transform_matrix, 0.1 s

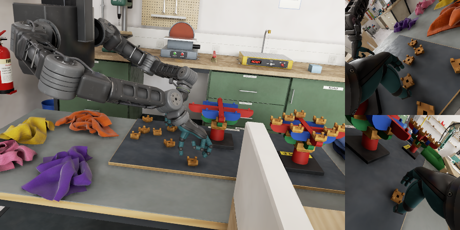R 617 -137 57, -1 0 -100, 94 34 0, 70, tips 15 4 124, 24 89 125, 7 89 125, -10 40 66. L 462 136 57, 0 0 -100, 13 99 0, 70, tips 15 -5 124, 24 -89 125, 6 -89 125, -10 -40 66. Base. Camera 783 -1106 549, -24 91 -34, 96 28 7
right matrix: -0.338 0.941 -0.005 0.617 0.941 0.338 0.001 -0.137 0.002 -0.005 -1.000 0.057; gripper: 0.070; thumb: 0.015 0.004 0.124; index: 0.024 0.089 0.125; middle: 0.007 0.089 0.125; ring: -0.010 0.040 0.066
left matrix: -0.991 0.131 0.001 0.462 0.131 0.991 -0.001 0.136 -0.002 -0.001 -1.000 0.057; gripper: 0.070; thumb: 0.015 -0.005 0.124; index: 0.024 -0.089 0.125; middle: 0.006 -0.089 0.125; ring: -0.010 -0.040 0.066
base: 0.000 0.000 0.000

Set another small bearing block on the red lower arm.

right matrix: -0.338 0.941 -0.005 0.617 0.941 0.338 0.001 -0.137 0.002 -0.004 -1.000 0.057
left matrix: -0.991 0.131 0.002 0.462 0.131 0.991 -0.002 0.136 -0.002 -0.001 -1.000 0.054; gripper: 0.066; thumb: 0.015 -0.010 0.124; index: 0.024 -0.083 0.125; middle: 0.006 -0.084 0.125
